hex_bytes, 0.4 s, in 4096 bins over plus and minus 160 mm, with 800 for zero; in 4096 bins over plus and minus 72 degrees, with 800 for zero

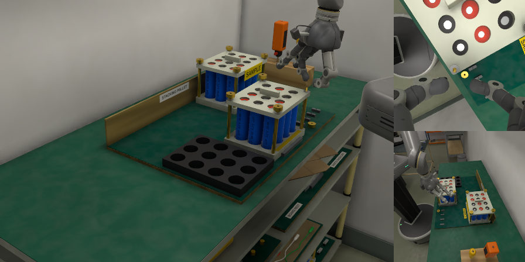R 327 453 1200, -11 99 -3, -36 -1 93, 31, tips 0 -28 158, 30 122 159, 0 26 160, -30 125 157. Base. Camera 623, 1 45 89, 100 -2 0

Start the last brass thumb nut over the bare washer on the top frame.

6448C795F84798E655C988008008008007F2803800800800800800800800800800
